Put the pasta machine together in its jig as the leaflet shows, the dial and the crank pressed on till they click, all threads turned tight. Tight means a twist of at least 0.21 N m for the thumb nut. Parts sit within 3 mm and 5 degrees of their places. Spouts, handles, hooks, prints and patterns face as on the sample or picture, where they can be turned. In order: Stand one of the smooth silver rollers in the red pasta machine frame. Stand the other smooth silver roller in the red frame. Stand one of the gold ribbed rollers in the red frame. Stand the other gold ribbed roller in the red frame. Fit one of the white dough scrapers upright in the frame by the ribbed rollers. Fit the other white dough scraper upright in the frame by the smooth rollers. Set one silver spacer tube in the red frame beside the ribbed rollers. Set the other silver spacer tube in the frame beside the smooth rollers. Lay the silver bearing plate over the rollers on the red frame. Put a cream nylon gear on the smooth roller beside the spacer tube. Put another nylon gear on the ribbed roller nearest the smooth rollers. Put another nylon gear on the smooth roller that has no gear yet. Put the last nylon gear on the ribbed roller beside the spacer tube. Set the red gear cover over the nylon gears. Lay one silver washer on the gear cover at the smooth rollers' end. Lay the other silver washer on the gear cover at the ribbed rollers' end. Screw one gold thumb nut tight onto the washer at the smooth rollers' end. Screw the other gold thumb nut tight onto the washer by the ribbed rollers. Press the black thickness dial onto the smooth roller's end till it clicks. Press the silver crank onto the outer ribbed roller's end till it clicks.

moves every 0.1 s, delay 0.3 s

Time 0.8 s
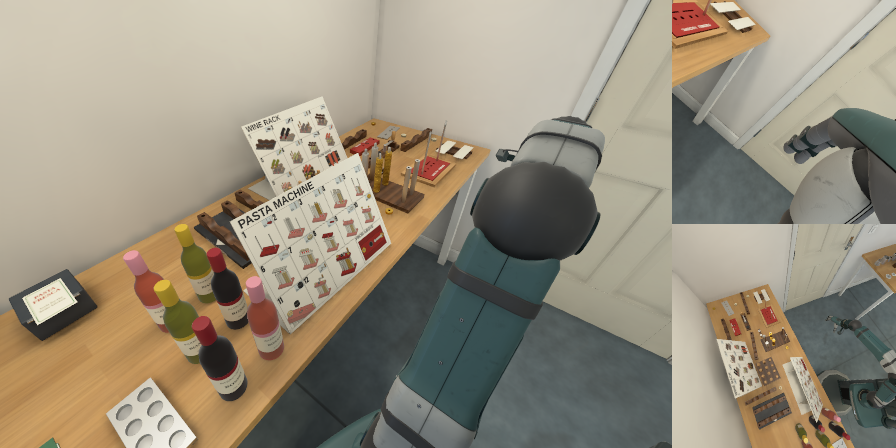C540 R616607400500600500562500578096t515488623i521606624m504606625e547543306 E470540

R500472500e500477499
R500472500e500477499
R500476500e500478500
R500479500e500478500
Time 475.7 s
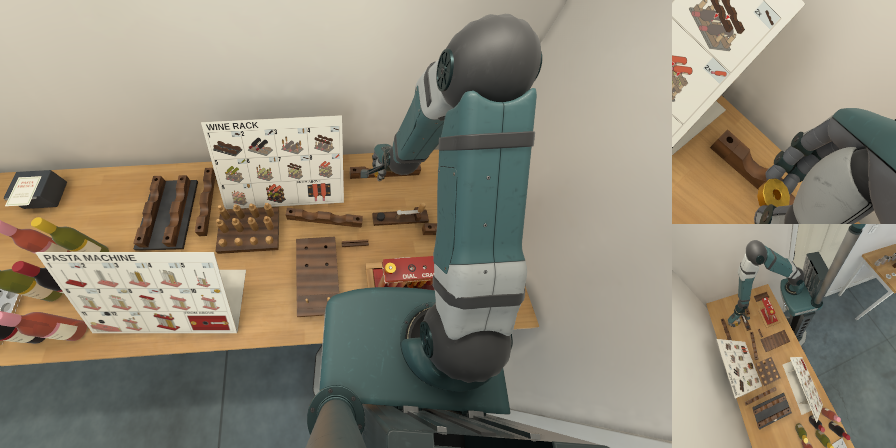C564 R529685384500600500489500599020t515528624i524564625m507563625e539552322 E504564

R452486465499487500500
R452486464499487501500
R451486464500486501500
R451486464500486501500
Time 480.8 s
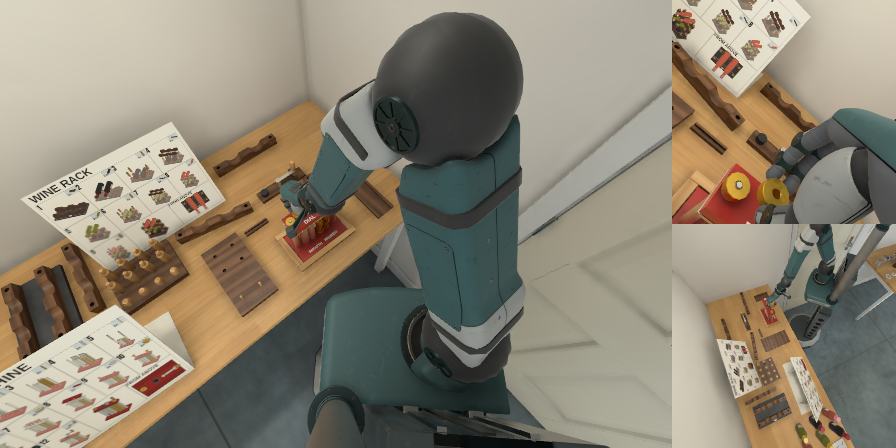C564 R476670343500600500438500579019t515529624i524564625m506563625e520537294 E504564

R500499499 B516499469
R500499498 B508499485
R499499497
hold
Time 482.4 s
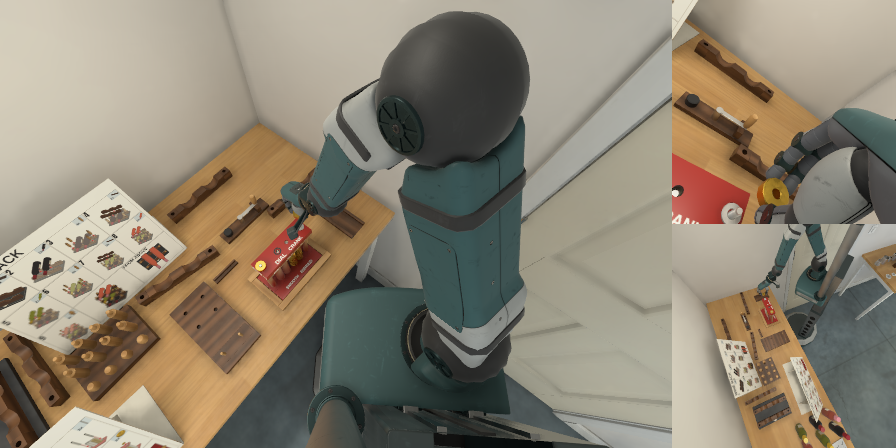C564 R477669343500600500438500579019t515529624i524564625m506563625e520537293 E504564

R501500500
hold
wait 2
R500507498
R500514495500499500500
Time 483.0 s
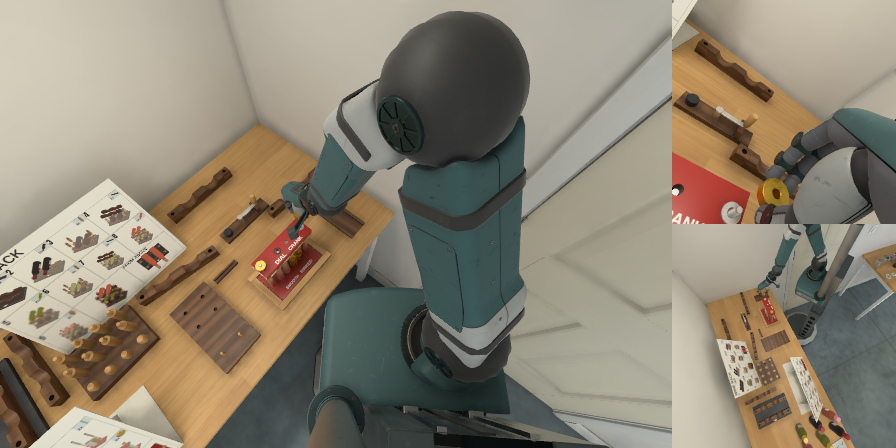C564 R477669343500600500438500579019t515529624i524564625m506563625e520537293 E504564

R499517495
R499515496
R500511498t501512497i499492498
R500508499
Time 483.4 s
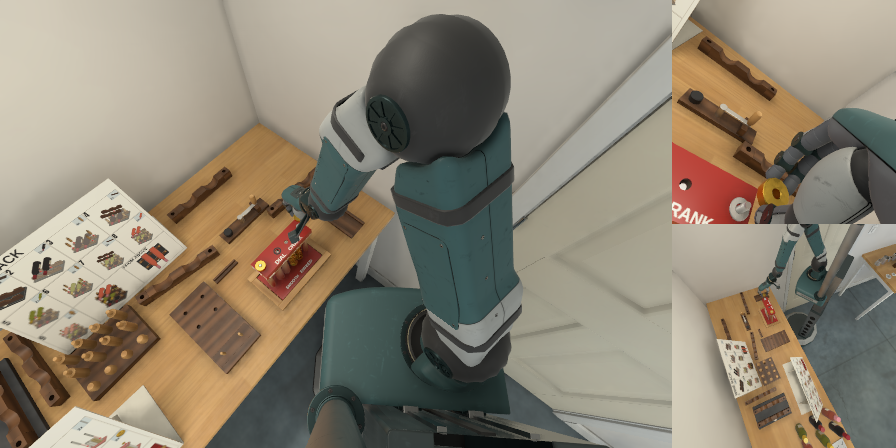C564 R477674341500600500438500578019t515529624i524564625m506563625e517539296 E504564

R500506500
R500505500
R500504500
R500504500
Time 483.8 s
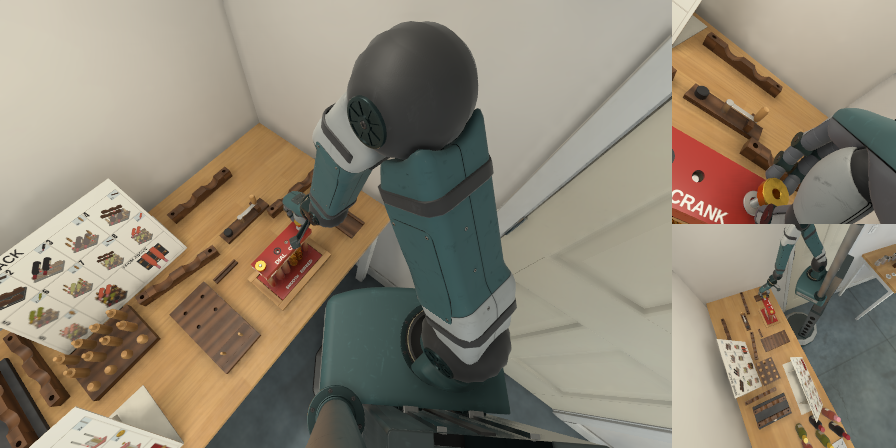C564 R477678341500600500438500578019t515529624i524564626m506563625e515541299 E504564

hold
hold
hold
R500502500
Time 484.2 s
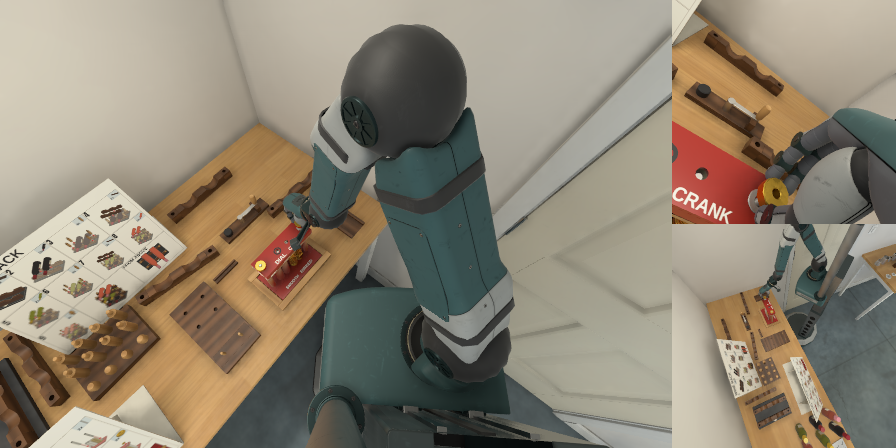C564 R476679341500600500438500578019t515529624i524564626m506563625e514542300 E504564

R500505500
hold
hold
Rm500498500
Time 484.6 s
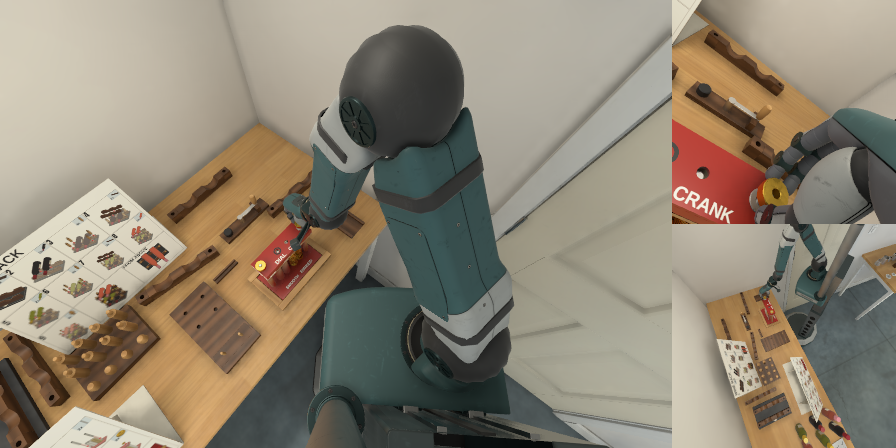C564 R476680341500600500437500578019t515529624i524564626m506563625e513543301 E504564

hold
Rt501509497i499494498
Rt500503499i500498499m500499499
Rt500499500i500501500m500501500
Rt500497500i500503500m500503500
Rt500496500i500505500m500505500
Rt500493500i499508500m500509500
Rt500496500
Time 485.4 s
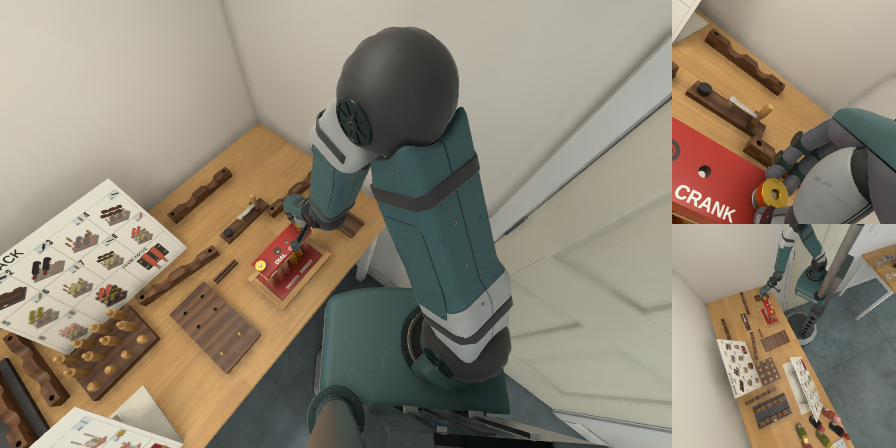C564 R476680341500600500437500578022t515527624i525564625m506563625e513543301 E504564

Ri500503500
hold
hold
hold
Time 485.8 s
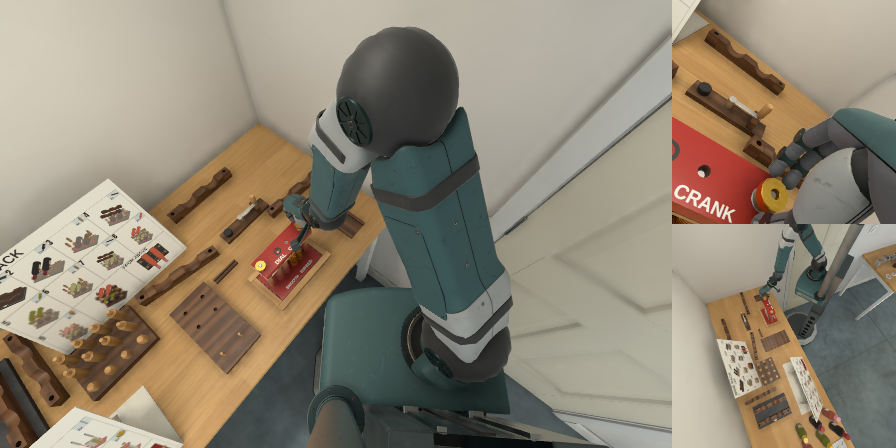C564 R476680341500600500437500578036t515521624i524572625m506572625e513543301 E504564

R491500500500498500500
R482499500500496500500m501500500
R480499503500496500500
R484500507
R489500512500500500500t500504500
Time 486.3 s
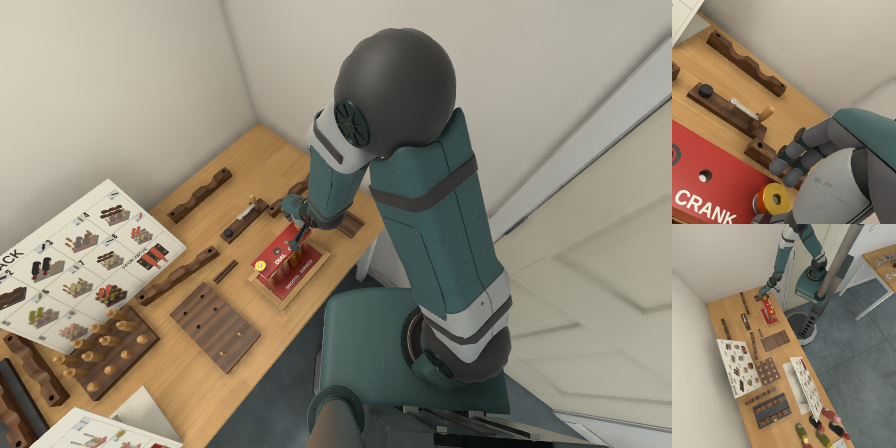C564 R473680341500600500435500576038t515520624i524572625m506572625e512544301 E504564

R493500515500501500500
R499500517500502500500t497508499
R506500517500504500500t494508499
R512500514500504500500t490507499
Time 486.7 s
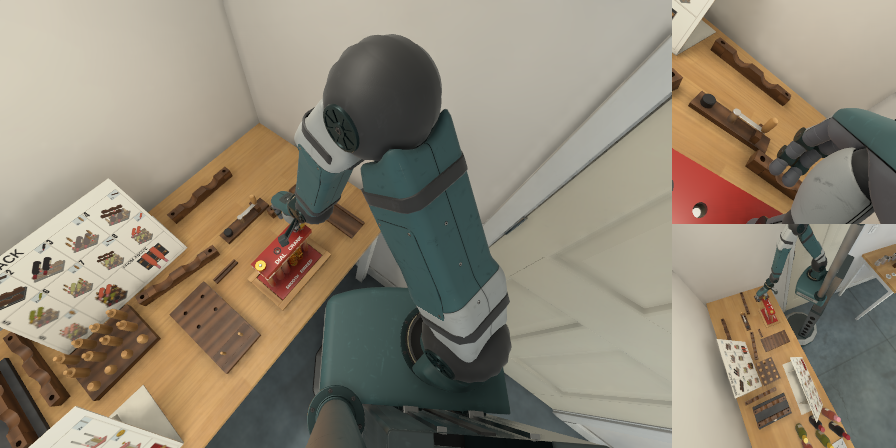C564 R468680345500600500435501576041t520517625i524572625m507572625e510545302 E504564

R516500508500504500500t489502499
R517501500501503500500t492498500
R515500495t498496500
R511500490t502496501
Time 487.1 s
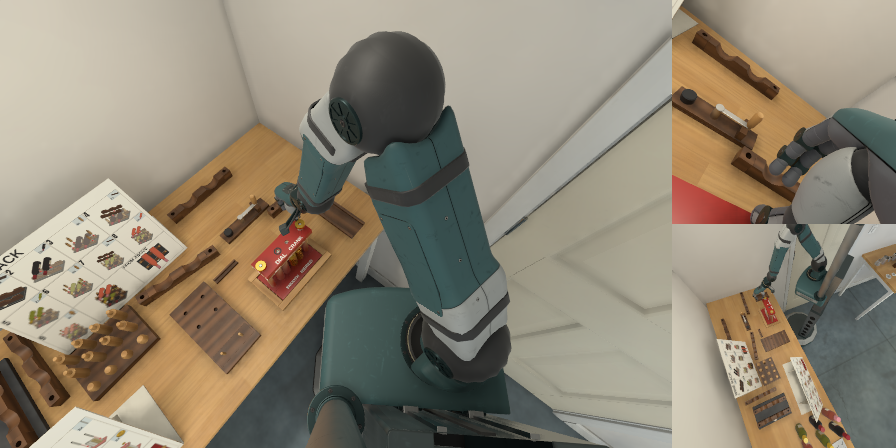C564 R472680350500600499439501579031t514527624i524572625m507572625e512546304 E504564

R506500487500499500500t504496501
R500500485500498500500
R494500484500496500500
R488500487500496500500t505498500
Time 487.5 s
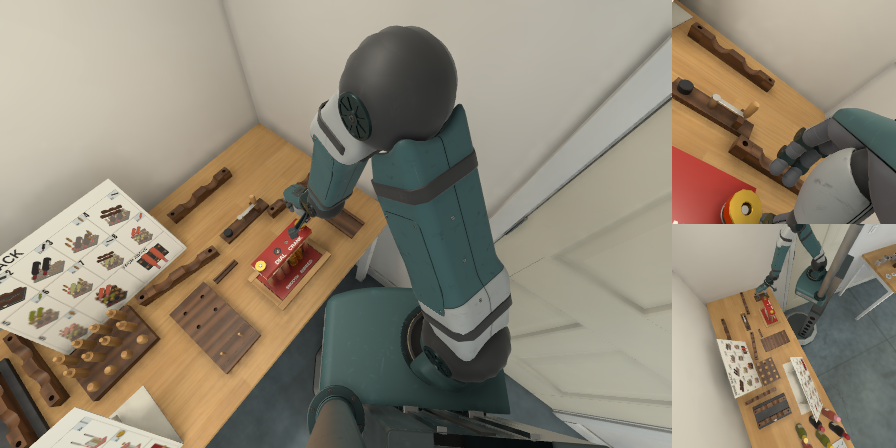C564 R476680347500600500440500580034t512523624i524572625m507572625e514544303 E504564

R485500492500496500500t506500500
R483500499500497500500t506503500
R484500505500498500500t505505500
R488500511500500500500t502507499
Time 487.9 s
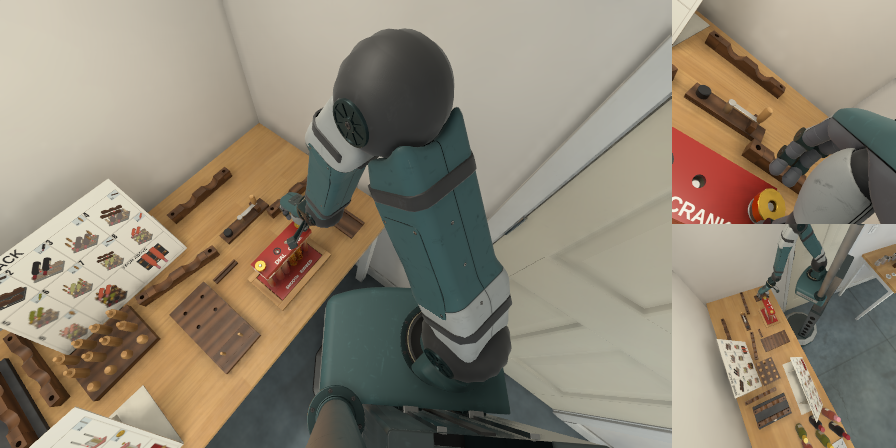C564 R473680342500600500435500576041t514517625i524572625m507572625e512544301 E504564

R493500514500501500500
R500500516500503500500t497506499
R506500516500504500500t494504499
R512501512500504500500t492502500
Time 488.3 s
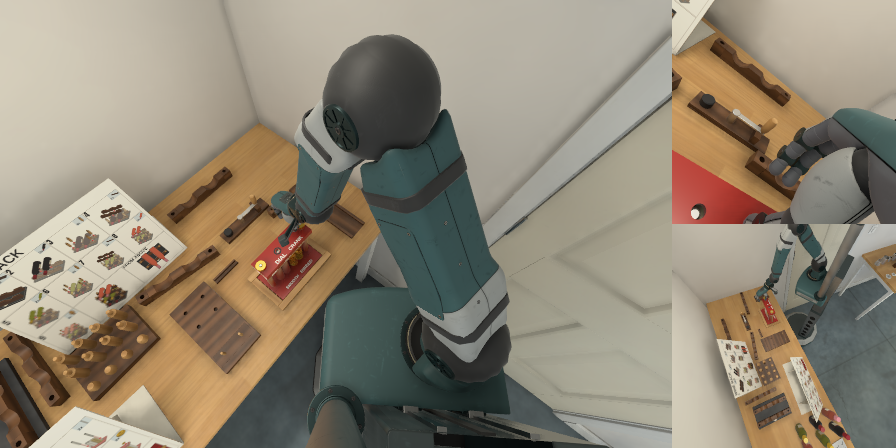C564 R468680345500600500435500576037t522521624i524572625m507572625e510545302 E504564

R516501508500504500500t492499500
R517501501500503500500t493496501
R516501495500502500500t495494501
R511500489t497495501
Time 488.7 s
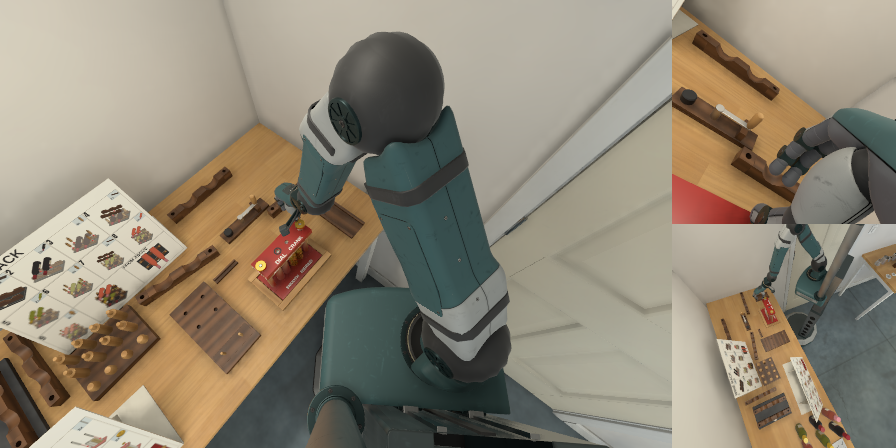C564 R472680350500600500439500579029t517528623i524572625m507572625e512546304 E504564

R506500486500499500500t500495501
R500500485500497500500t501497500
R494500486500496500500t503498500
R488500489500496500500t504499500
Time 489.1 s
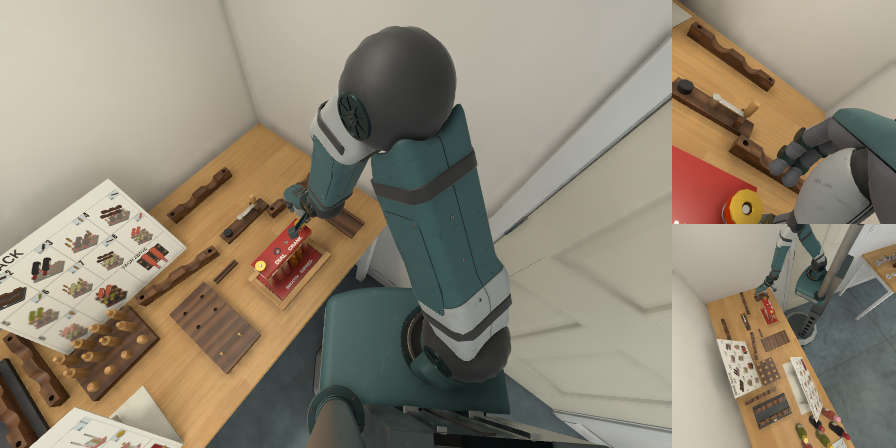C564 R476681346500600500440500580035t511522624i524572625m507572625e514544303 E504564

R485500492500496500500t505501500
R484500498500497500500t506503500
R484500505500498500500t505505500
R488500511t503506500
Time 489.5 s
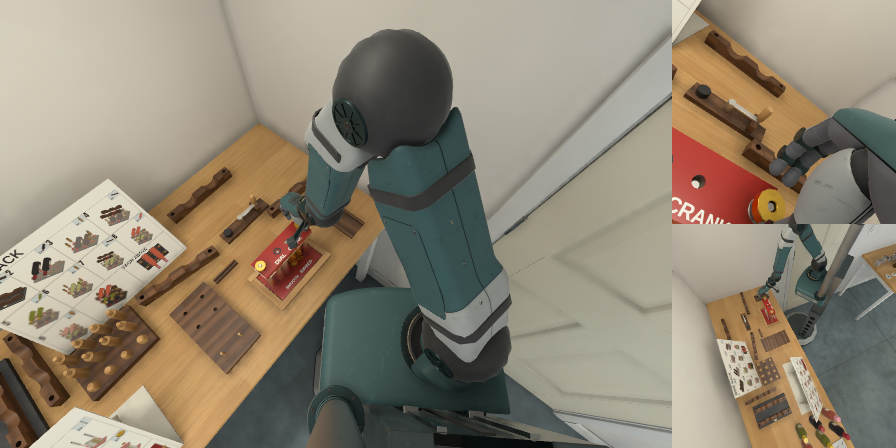C564 R473681342500600500436500576041t512516624i524572625m507572625e511544302 E504564

R492500515500501500500t501508500
R499500517500503500500t499509499
R505500517500504500500t495508499
R512500513500504500500t493504499
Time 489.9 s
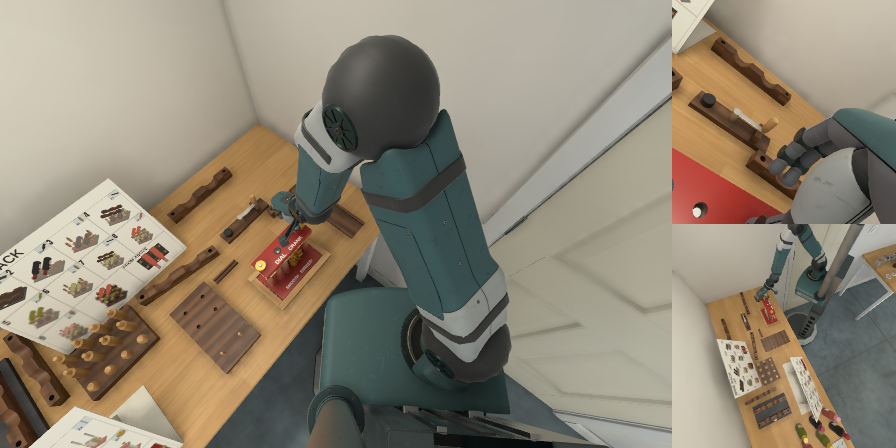C564 R468681345500600500435500576040t521518625i524572625m507572625e510546303 E504564

R516500508500504500500t492500500
R517500501501503500500t493497500
R516501496501502500500t494494501
R511501490t497494501
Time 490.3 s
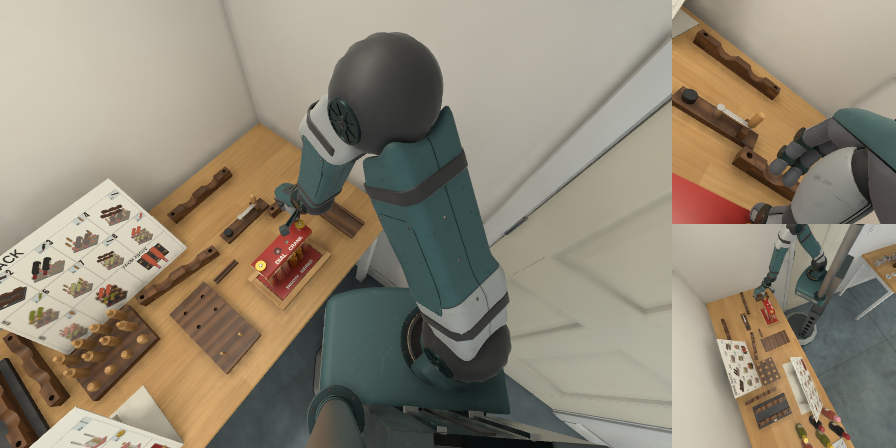C564 R472681350500600499439501579029t517528623i524572625m507572625e512546304 E504564

R507500486500499500500t499494501
R502500482500498500500t501496500
R499500482500497500500t502497500
R498500488t503498500
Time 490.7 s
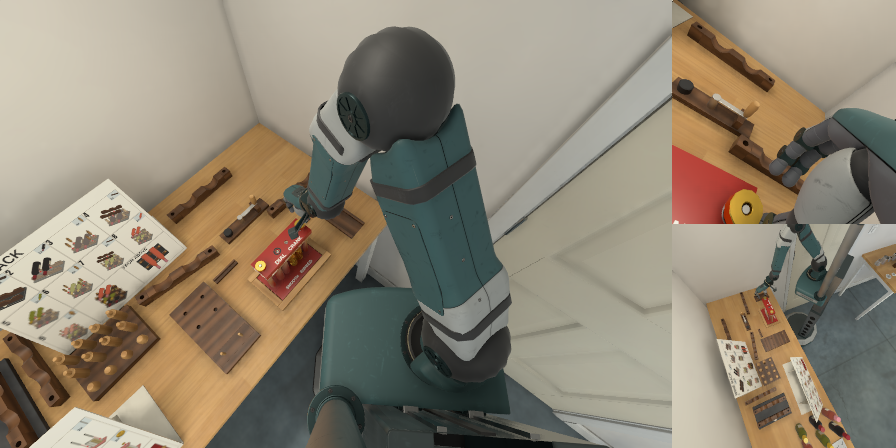C564 R476681346500600500440500580035t511523624i524572625m507572625e513545304 E504564

R499500495t502500500
Rt502501500
hold
R498500500500499500500t501501500
